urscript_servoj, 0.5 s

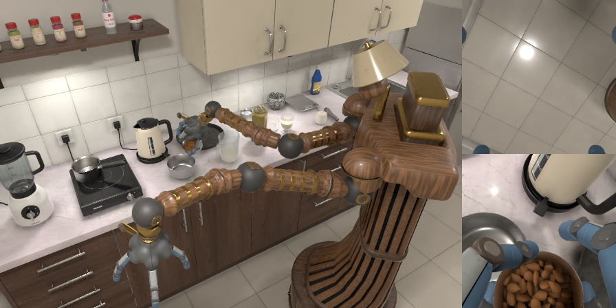R joints -56 98 83 80 -84 -59 90, 939 -53 173, 64 -9 -76, -39 -89 -22, 74, tips 0 -14 179, 44 0 186, 5 79 186, -79 -6 185. L joints 20 107 86 43 -91 -103 57, 715 765 225, 13 -4 -99, 50 -86 10, 195, tips 0 110 179, 110 0 179, 0 -110 179, -110 0 179. Torso joints 199. Camera 267 1360 1174, 23 -78 -58, -96 -27 -2
servoj([-0.9748, 1.7075, 1.4570, 1.3925, -1.4604, -1.0281, 1.5789]) # right
rq_move(159) # right
set_thumb([0.000, -0.014, 0.179]) # right
set_index([0.044, 0.000, 0.186]) # right
set_middle([0.005, 0.079, 0.186]) # right
set_ring([-0.079, -0.006, 0.185]) # right
servoj([0.3539, 1.8687, 1.5089, 0.7541, -1.5902, -1.7998, 0.9933]) # left
rq_move(0) # left
set_thumb([0.000, 0.110, 0.179]) # left
set_index([0.110, 0.000, 0.179]) # left
set_middle([0.000, -0.110, 0.179]) # left
set_ring([-0.110, 0.000, 0.179]) # left
set_torso([0.199])

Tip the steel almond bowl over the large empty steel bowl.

servoj([-0.9764, 1.7040, 1.4570, 1.3738, -1.4659, -1.0354, 1.5672]) # right
rq_move(178) # right
set_middle([-0.004, 0.065, 0.186]) # right
set_ring([-0.066, 0.003, 0.185]) # right
servoj([0.3532, 1.8678, 1.5089, 0.7560, -1.5902, -1.7995, 0.9923]) # left
